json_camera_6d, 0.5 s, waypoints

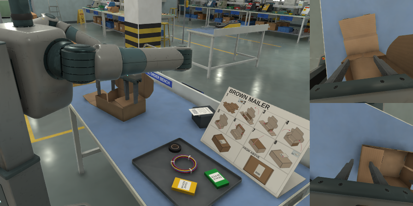R -133 -19 1347, -1 90 43, -73 -30 62, 61. L -310 -79 1518, -3 91 42, 71 -28 65, 95. Base. Camera 684, 1 -90 -43
{"right": {"position": [-0.133, -0.019, 1.347], "rotation": [-0.685, 0.308, -0.661, -0.729, -0.296, 0.617], "gripper": 0.061}, "left": {"position": [-0.310, -0.079, 1.518], "rotation": [-0.707, -0.316, 0.632, 0.707, -0.283, 0.649], "gripper": 0.095}, "base": [0.000, 0.000, 0.000]}

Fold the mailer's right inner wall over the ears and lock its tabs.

{"right": {"position": [-0.131, 0.013, 1.388], "rotation": [-0.657, 0.528, -0.538, -0.728, -0.259, 0.635], "gripper": 0.050}, "left": {"position": [-0.311, -0.069, 1.524], "rotation": [-0.707, -0.315, 0.634, 0.706, -0.267, 0.655], "gripper": 0.096}, "base": [0.000, 0.000, 0.000]}
